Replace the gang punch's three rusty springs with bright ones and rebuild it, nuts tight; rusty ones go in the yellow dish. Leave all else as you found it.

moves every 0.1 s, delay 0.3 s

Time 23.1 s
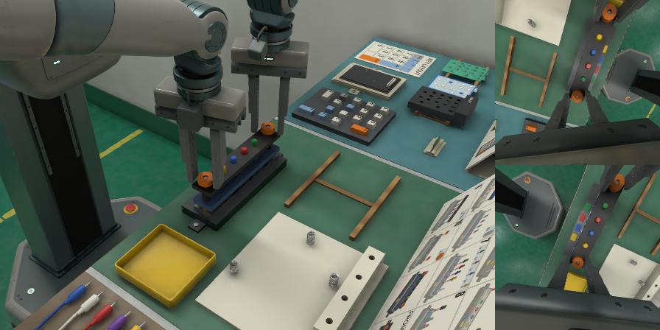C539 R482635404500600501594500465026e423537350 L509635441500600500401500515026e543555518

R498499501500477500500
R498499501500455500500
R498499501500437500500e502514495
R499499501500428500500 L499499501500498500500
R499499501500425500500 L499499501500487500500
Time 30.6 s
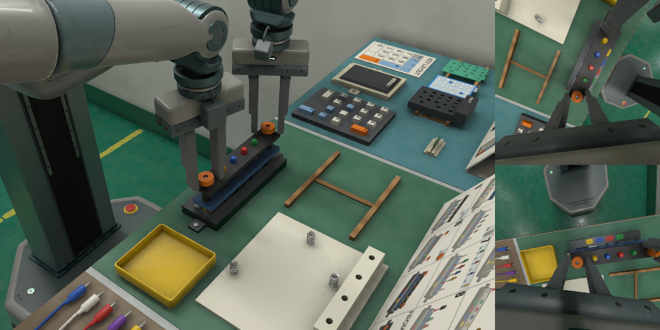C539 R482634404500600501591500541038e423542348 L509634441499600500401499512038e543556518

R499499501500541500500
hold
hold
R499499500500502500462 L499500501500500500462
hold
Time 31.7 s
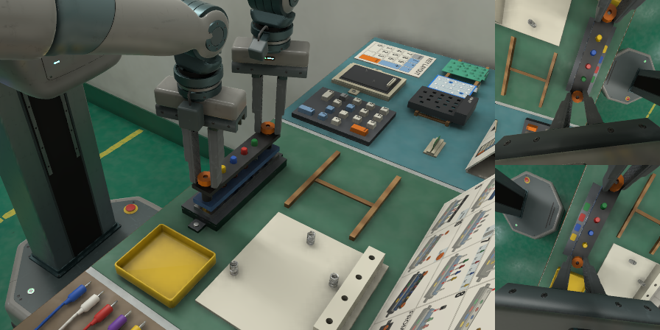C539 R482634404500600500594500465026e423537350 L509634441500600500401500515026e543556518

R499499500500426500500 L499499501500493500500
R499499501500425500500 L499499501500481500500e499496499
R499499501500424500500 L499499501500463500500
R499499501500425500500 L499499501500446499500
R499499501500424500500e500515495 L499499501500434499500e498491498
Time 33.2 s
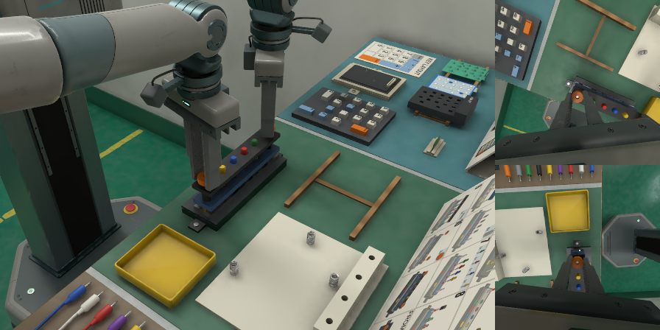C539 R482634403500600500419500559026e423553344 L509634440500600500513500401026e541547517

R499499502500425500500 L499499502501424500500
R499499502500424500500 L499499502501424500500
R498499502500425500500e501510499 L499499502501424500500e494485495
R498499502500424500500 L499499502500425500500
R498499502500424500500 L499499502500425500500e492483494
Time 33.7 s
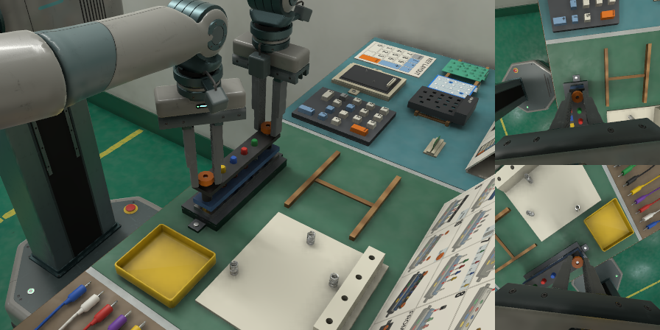C539 R482634403500600500413500450026e423557343 L509634440500600500596500471026e539542517

R498499502500424500500 L498499502500425500500
R498499502500425501500 L498499502500424500500
R498499502500430501500e502508500 L498499502500424501500e491483493
R498499501500440500500 L498499502500425501500
R498499501500456500500 L498499502500425501500
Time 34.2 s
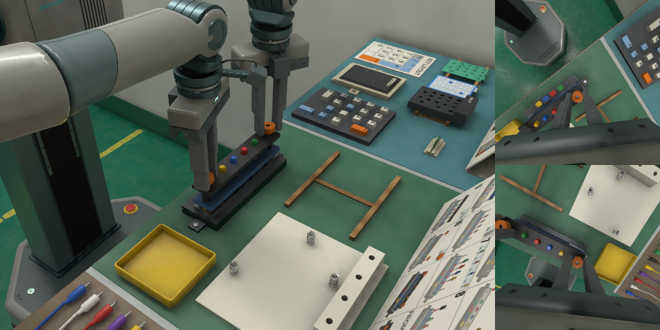C539 R482634404500600500499500400026e424561342 L509634440500600500573500568026e536535515

R498499501500474500500 L498499502500425501500e488481491
L498499501501424500500
L498499501501424500500
L498499501501437500500
L498499501500459500500
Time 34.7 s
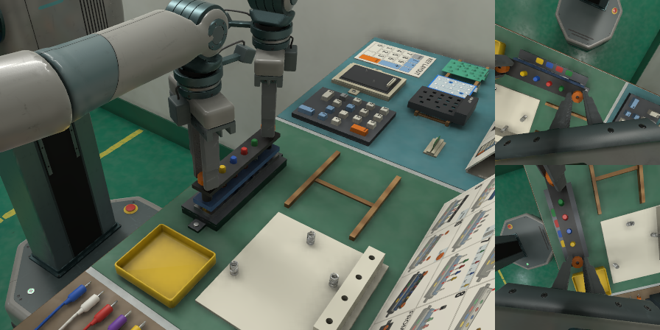C539 R482634404500600500554500416026e424563342 L509634440500600500488500599026e531526513

hold
hold
hold
hold
R498499501500501500512 L498499501500501500512
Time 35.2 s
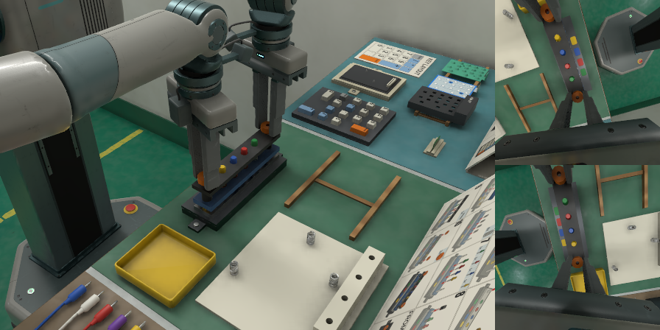C539 R482634404500600501556500417026e424563342 L509634441500600500429500571026e527521511

hold
hold
hold
L500500500500504500500
L500500500500523500500
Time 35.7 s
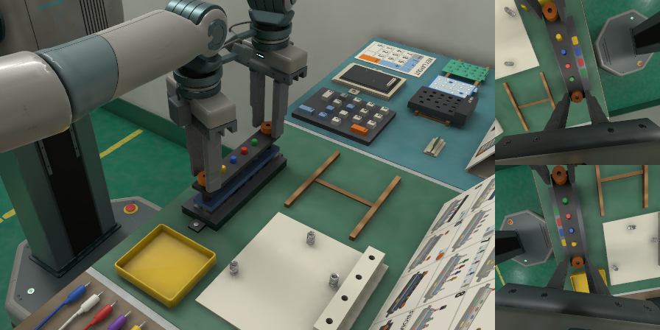C539 R482634404500600501555500417038e423563342 L509634441500600500429500570038e527521511

L500499501500545500500
L499499501500563500500
R499499501500502500500 L500499501500571500500e514523507
R499499501500513500500 L499499501500574500500
R499499501500527500500 L499499500500575500500
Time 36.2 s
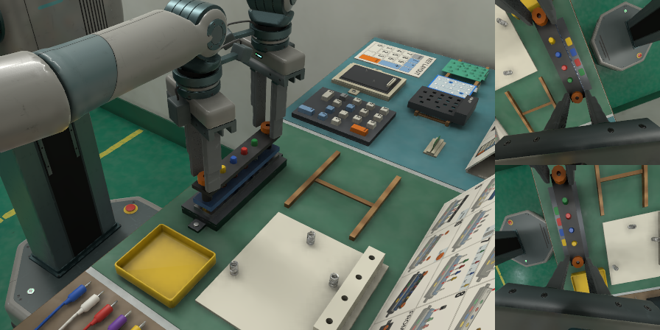C539 R482634404500600501555500416038e423563342 L509634441500600500452500588038e530525512

R499499500500545500500e501495502 L499499501500576500500
R499499501500560501500 L499500501500576500500e511521505
R499499500500569501500 L500500501500575500500
R500499501500574500500 L500499500500575500500
R500499500500575500500e501492502 L499499500500575500500e508519503
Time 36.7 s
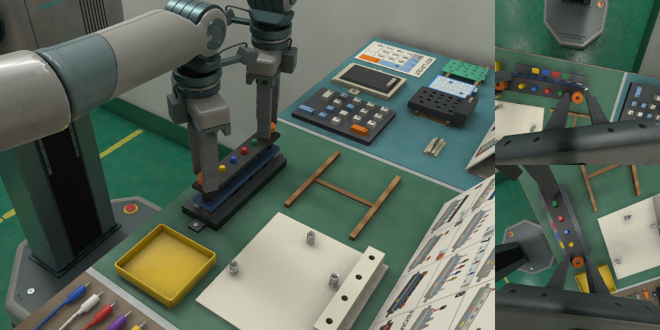C539 R482634404500600501526501403038e423561342 L509634441500600500550500587038e535534515

R500500501500575500500 L499499500500575500500
R499499500500575500500 L499500501500575500500
R499499501500575500500e500491502 L499499501500575500500e507517502
R499499501500576500500 L499499501500576500500
R499499501500576500500 L499499500500576500500e505514501
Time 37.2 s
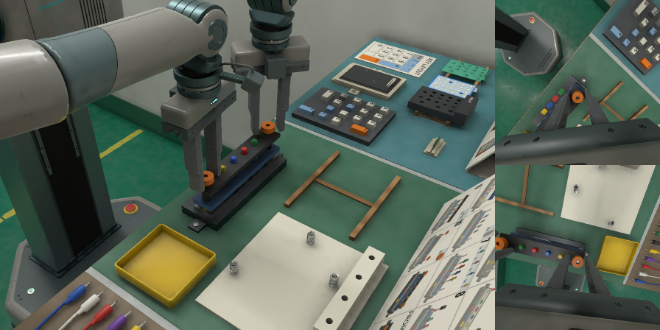C539 R482634404500600500425500434038e423558343 L509634441500600500600500491038e538541516

R499499500500575500500 L499500501500576500500
R499499500500575500500e500490503 L499500501500575500500
R499499500500575500500 L499499501500575500500
R499499501500576500500 L500499501500575500500e504513501
R499499501500576500500 L500499500500575500500
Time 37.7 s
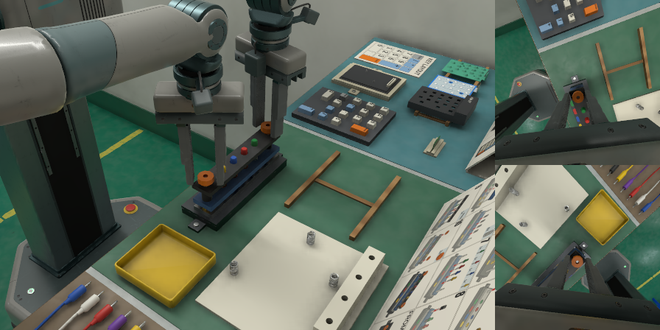C539 R482634404500600500405500532038e423554344 L509634441500600500542500409038e540547517

R499499501500575500500e501489504 L499499500500575500500
R499499500500575500500 L499500500500575500500
R500499500500575500500 L499499500500576500500e503512500
R499499501500575500500e501487505 L499500501500576500500
R499499501500575500500 L499499500500574500500
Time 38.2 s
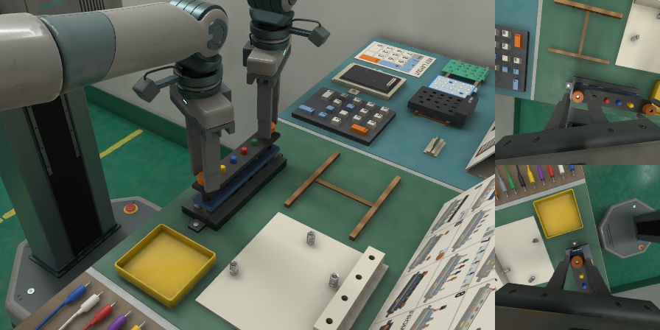C539 R482634404500600500480499598038e423549345 L509634441500600500443500418038e542552518

R499499501499576500500 L499499501500565500500
R499499501499576500500e501486506 L500499501500553499500
R499499500500576500500 L500499500500534499500
R499499500500575500500
R499499500500575500500e501485507 L499499501500507500500
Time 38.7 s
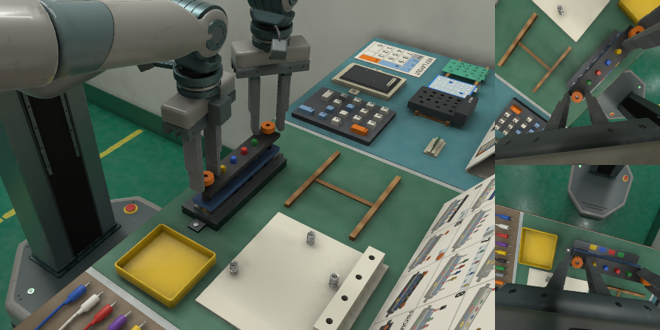C539 R482634404500600500575500567038e423544347 L509634441499600500400499499038e543556518

R499499500500571500500
R499499501500552500500
R499499501500530500500
hold
R500499500500504500462 L499500500500500500462
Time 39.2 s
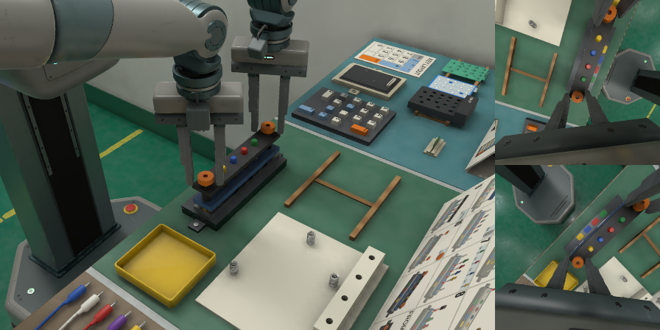C539 R482634404500600500598500481038e423538349 L509634441500600500401500516038e543557518

hold
hold
hold
R498499501500496500500
R498499501500476500500
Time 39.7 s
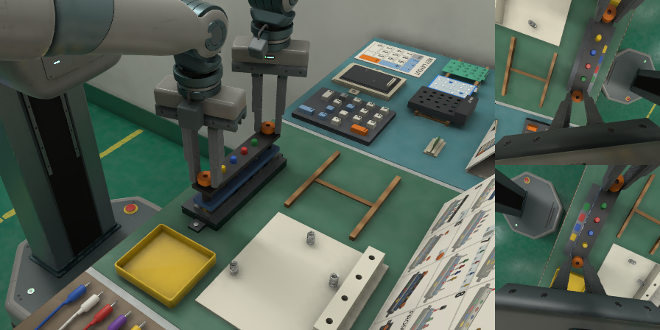C539 R482634404500600501593500465027e423537350 L509634441500600500401500516027e543557518

R498499501500454500500
R498499501500436500500e502514495
R499499501500428500500 L498500500500498500500
R499499501500425500500 L498500500500491500500
R499499501500424500500 L498500500500479500500e499497498
R499499501500424500500 L499499500500461500500
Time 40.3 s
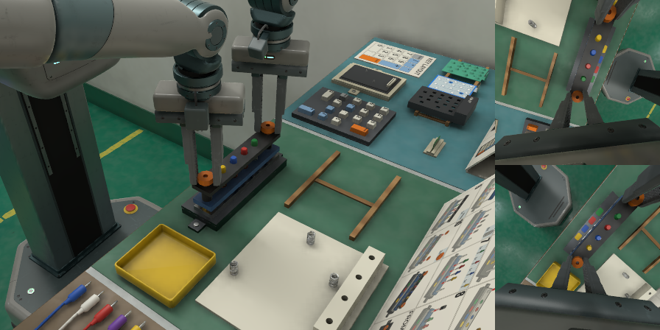C539 R482634404500600501599500512027e423541348 L509634441500600500401500516027e543557518

R499499501500424500500e501515496 L499499500500444500500e498491498
R499499501500424500500 L499499500500432500500
R499499501500424500500 L499499500500427500500
R499499501500424500500e501513496 L499499500500425500500e497489497
R499499501500424500500 L499499500500425500500
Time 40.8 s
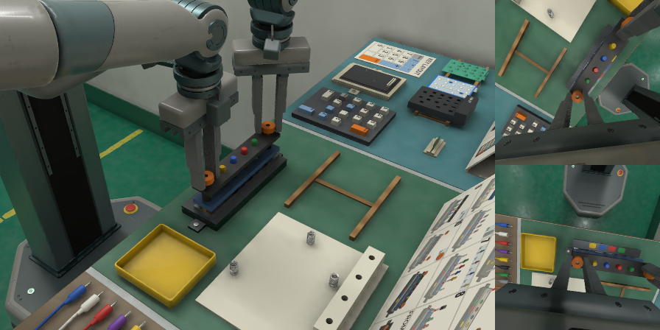C539 R482634404500600500540500591027e423547346 L509634441500600500404500472027e542554518

R499499501500424500500 L499499501500425500500
R499499502500424500500e501513497 L499499501500425500500e497489497
R499499502500424500500 L499499501500424500500
R499499502501424500500 L499499501501424500500e496487496
R499499502501424500500 L499499501500424500500
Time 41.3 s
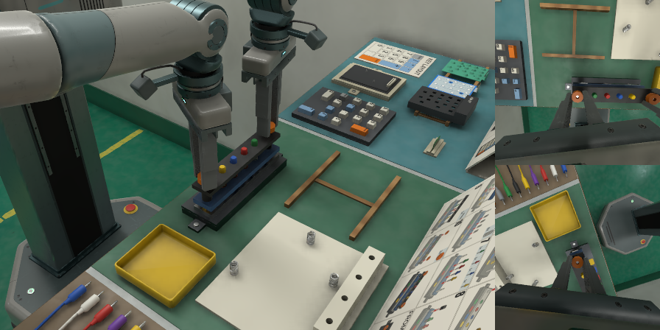C539 R482634403499600500433500574027e423552344 L509634441500600500485500401027e541550518

R499499502501424500500e500511498 L499499501500425500500e496487497
R499499502501425500500 L499499502500425500500
R499499502501425500500 L499499502500425500500e494486496
R499499502501424500500 L499499502500424500500
R498499502501424500500e501511498 L499499502500424500500e494485496
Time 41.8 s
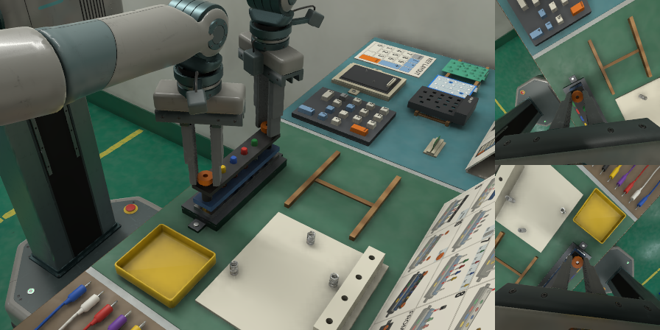C539 R482634403500600500402500480027e423556343 L509634440500600500578500437027e540544517

R498499502500424500500 L499499502500424500500
R498499502500425500500 L499499502500425501500e493484495
R498499502500427500500 L498499502500425500500
R498499501500434500500 L498499502500425500500
R498498501500453500500 L498499502500424500500e491483495
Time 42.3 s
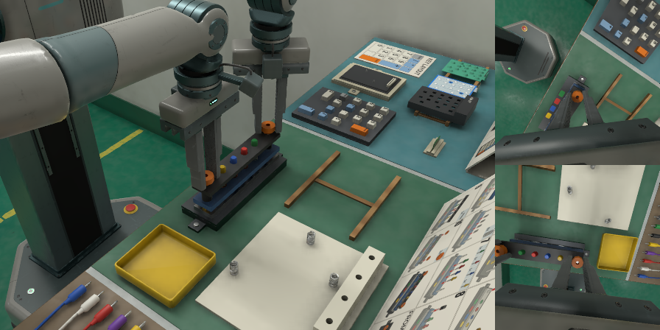C539 R482634404500600500469500405027e424560343 L509634440500600500593500536027e537538516

L498498502500424500500
R498497501500489501500 L498497502500425500500e489480494
R499497501 L498497502500429500500
L498497501500448500500
R499498501 L498498501500470500500
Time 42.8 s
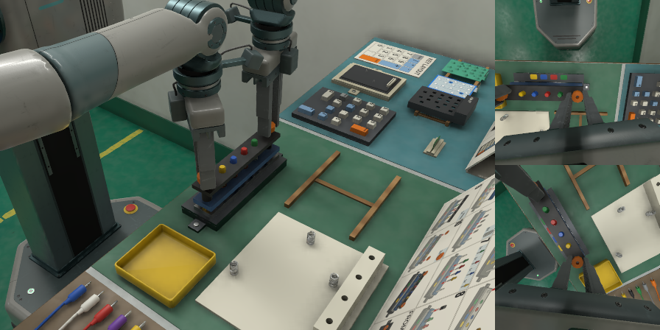C539 R482634404500600500528500404027e424562342 L510634440500600500526500597027e533530514

L498498501
hold
hold
hold
R499494501500508500500 L498494501500508501500
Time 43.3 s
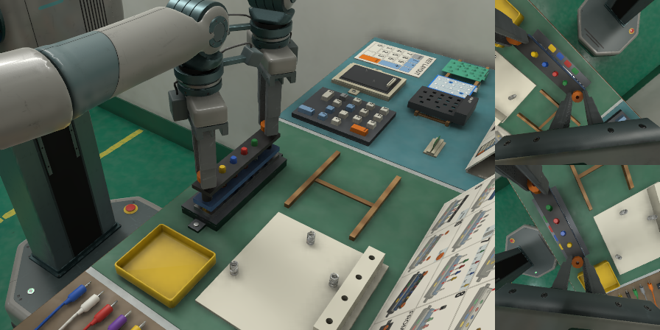C539 R482633404499600500530500405027e424562342 L509633441500600500470500595027e531526513

R499489500500516500500e499491501 L499489502500516501500
R503486497500522500500e499487502 L502486505500522500500
R510486492500524499500e499488502 L506486512500524500500
R521491484500524500500 L515490524500525500500
R533495475500524500500 L524495535500525500500
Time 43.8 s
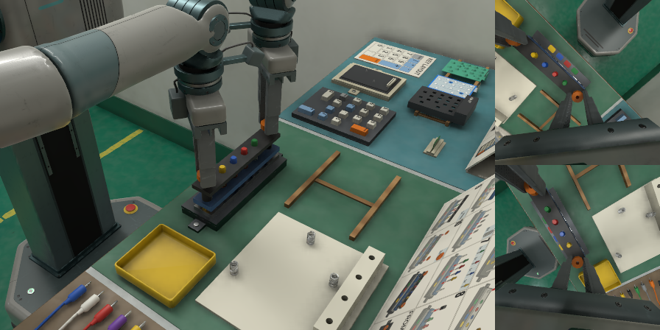C539 R482631403499600500517500402027e424560342 L510631441500600500482500598027e531526515

R541498469500524500500 L530500542500524500500e511514549
R545499466499525499500 L531506543500524500500e510516548
R544500465499525499500 L524517535500524500500
R541504466499525499500 L516530524501524500500
R533516472499524499500 L507545513501524499500
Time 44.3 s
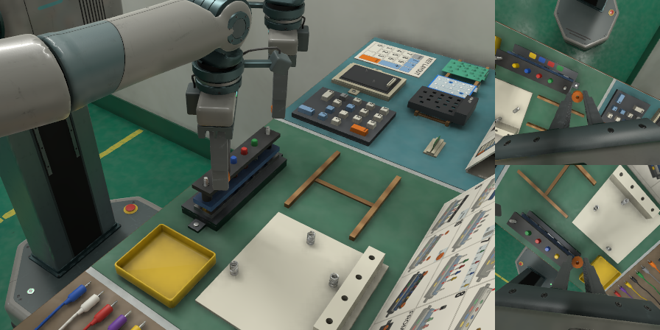C539 R492629395499600501487501401027e426559344 L517629452500600500512500599027e535530531

R523529480499524499500 L503554505500524499500
R512543489499524499500 L500552502500525500500
R505549496499525499500 L499543501500525500500e510527490
R501548499500525500500 L499528500499524500500e506518492
R499541500500524500500 L498517500499523500500
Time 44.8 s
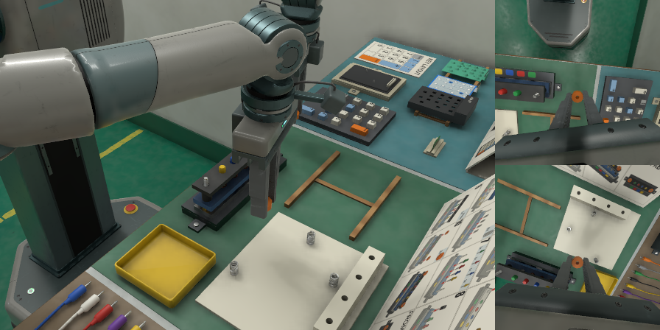C539 R506634384499600501455500411027e431563346 L523644459500600501544500590027e540542534

R499529500500524500500 L498508500499516500500
R499518500500523499500
R499508501500517499500
L499499501500501500500
hold
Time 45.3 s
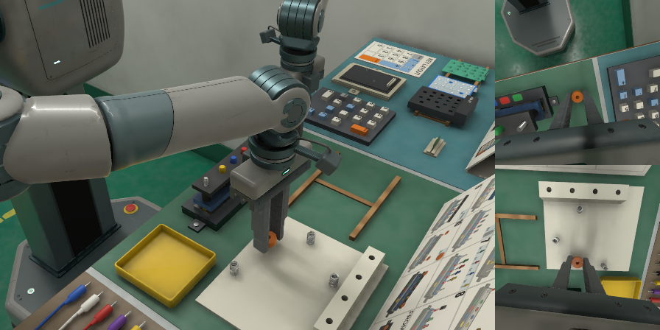C539 R507652383499600500425500434027e432572346 L523654459500600500570500572027e542547532

hold
hold
R499499500500500500513 L500499500500500499513
hold
L499499500
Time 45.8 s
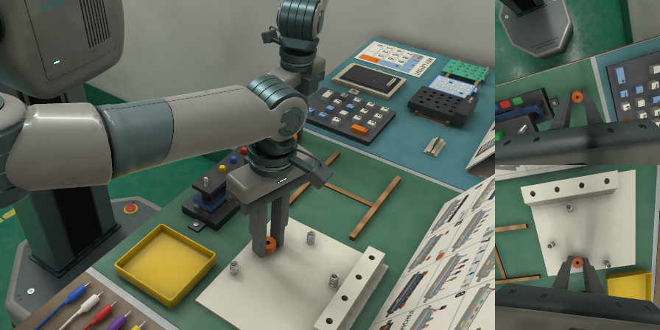C539 R507653383500600500420500440027e432572346 L523654459499600500570500571027e542547533

hold
R499498500500501500500 L499498500500502500500
R499493500500508500500e502493502 L499493500500508500500
R499485500500515500500e500489501 L499486500500515500500
R499470500500521500500 L499475500500521500500
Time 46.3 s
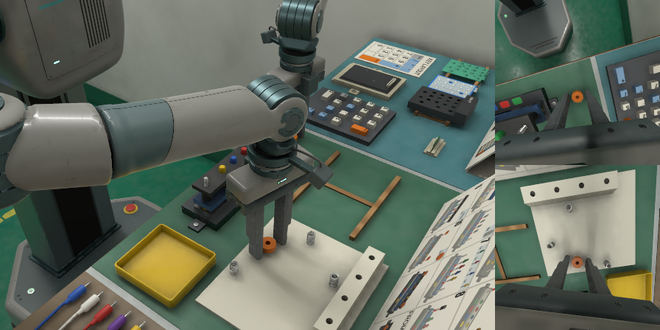C539 R507653383500600500420500440040e432572346 L523654459500600500571500571040e542547532

R498457500500523500500 L499466500500524500500
R493449499500524500500 L499460500500525500500
R484448498500524500488 L498457499500525500500
R468459494500524500500 L494458495500524500500
R453473491500524500500 L490461489500524500516e493483493
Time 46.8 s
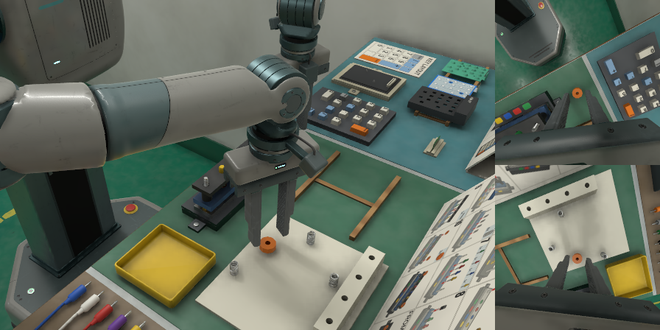C539 R507639383500600500406500466040e431565346 L523643459500600500588500547040e540543535

R441486488500524500500 L484470480501524500500e495485480
R434494487500524501500 L479479472501525500500e496489469
R430497487500525501500 L476489468501525500500e498495462
R430499487501525501500 L474495466500525500500e498500459
R433499488501524501500 L474498466500525500500e498502460
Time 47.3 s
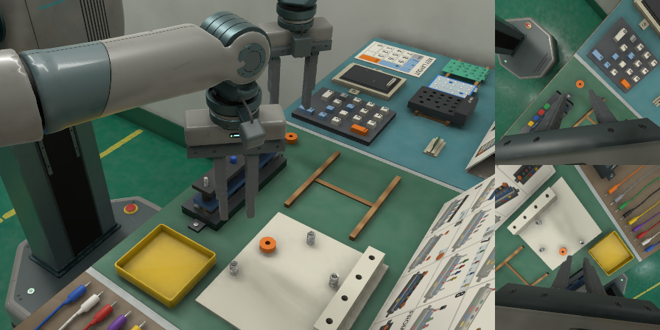C539 R490630380501600500400501496028e415558339 L519631454500600500598500518056e538536532

R439500489501524501500 L474499465499525500500e496503459
R451500492500524501500 L474500466500524500500
R466500494500525501500e470498494 L474500465499524500500
R480499497500528501500 L474499466500524500500
R491499499500529501500 L474499466499525501500
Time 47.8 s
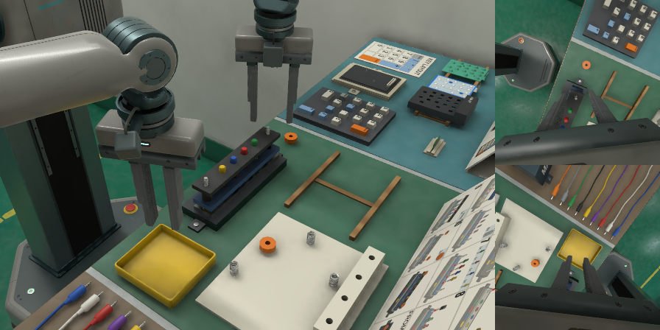C539 R463630375501600500405500533028e392558331 L508630439500600501598500480056e536536516

R496499501500522501500 L475500467500525501500
R499499502500513500500 L476501469499524501500
L481503476499520500500
L487505484499515500500
L493507493
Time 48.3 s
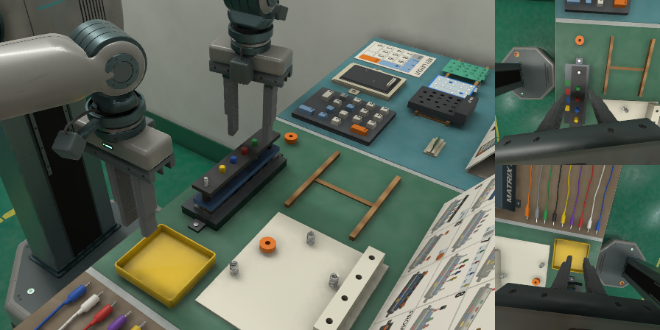C539 R459630374500600500420500559028e387557331 L498630425500600501586501449056e533538500

L497508498
L499506500
R500499501
hold
hold
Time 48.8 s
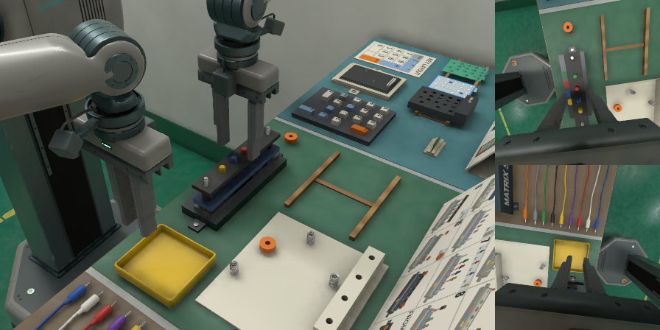C539 R459630374500600500420500560028e387557331 L495633422500600500580500440056e532541495

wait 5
R500499502 L500499502
hold
hold
L500505502
L500511501
L500516501e501508495
L500515501
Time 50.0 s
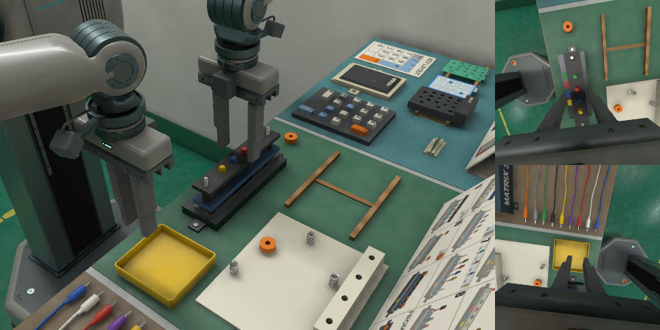C539 R460630374500600501420500560028e387557331 L495634422500600500580500440056e532541495

L500510501
hold
hold
L499500501500500500460
L499500501500500500460
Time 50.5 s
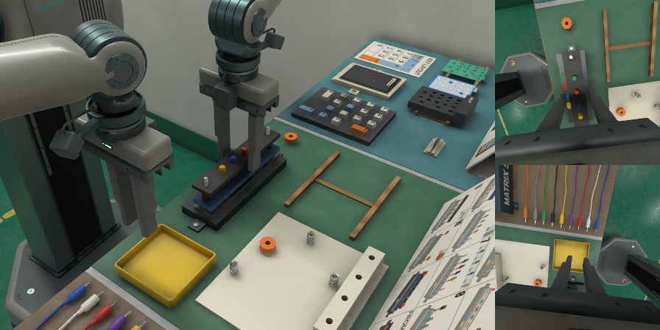C539 R460630374500600501420500560028e387557331 L496638422500600500580500440056e533543494

L499499501500500500460
L499499502500500500490
L500498502500500500490
L500494502500500500490
L500489502
L499484501
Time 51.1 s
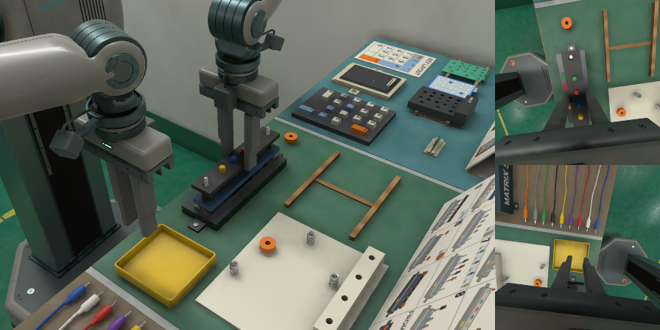C539 R460630374500600501420500560028e387557331 L496639422500600500580500440040e533543494

L500481501500501500500
L505480500500508500500
L511481500500515500500
L518486500500521500500
L525492500500524500500
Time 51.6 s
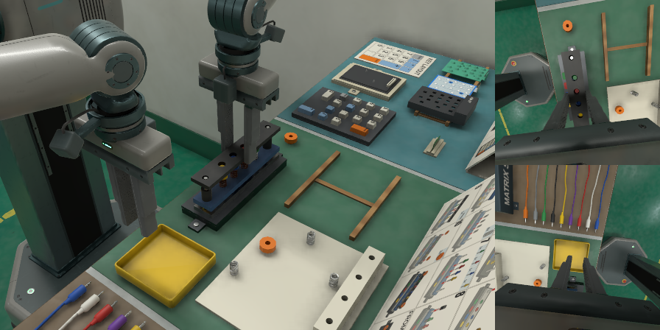C539 R459630374500600501420500560028e387557331 L496633422500600500579500439040e532541495

L528496500500525500500
L530498500499525500500
L530498500499525499500e507510510
L530499500499525499500e506510508
L530499500500525499500e505510506
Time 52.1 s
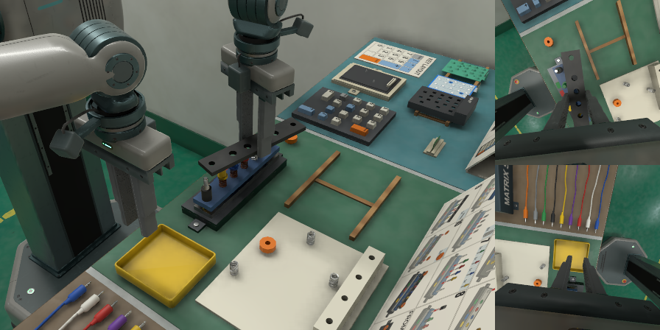C539 R460630374500600501420500560028e387557331 L505630421499600501556501417040e535544499

L531499500500525500500e505511505
L531499500500524500500
R500498501 L531499499500525500500
L530500499500525500500
L530501500500525499500
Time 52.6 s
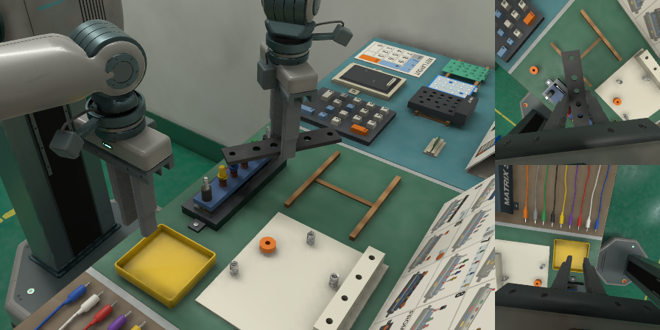C539 R460630374500600501420500560028e387557331 L517630421500600500524500403040e537548502

L530504500500525499500
L529507500500525499500
L528510500500525500500
L527512500499525500500
L525515500499525500500
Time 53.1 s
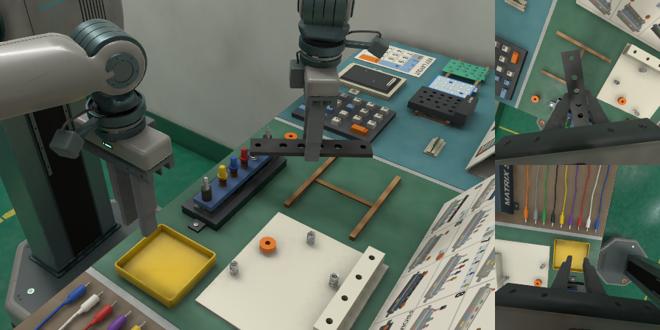C539 R460630374500600500420500560028e387557331 L530632420500600501490501401040e539553504

L523517500499525500500
L521519500500525500500
L520521500500524499500
L516523500500519499500e501516495
L512524500500513499500e501516496
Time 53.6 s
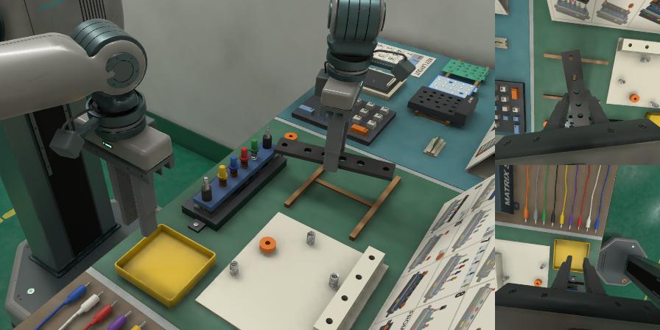C539 R460630374500600500420500560028e387557331 L541639419499600500453500412040e540560504

L507520501e500511495
L503514501500503500500
L500507501
hold
hold
